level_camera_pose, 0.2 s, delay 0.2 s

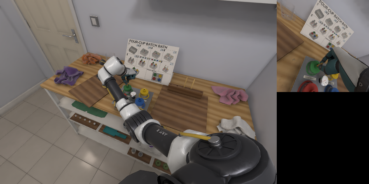R -72 530 626, 1 100 4, 51 -4 86, 0, tips 16 38 125, 16 56 126, 7 44 66, -10 41 59, -22 40 54. Base. Head -37 45. Camera 695, 0 70 71, 100 0 0
R482632406501600504551496586000t500500500i500500500m500500500r500500500l500500500 B500500500 E500500

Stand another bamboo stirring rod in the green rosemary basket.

R482634406501600504551496586000t501506498i501494498m500499501
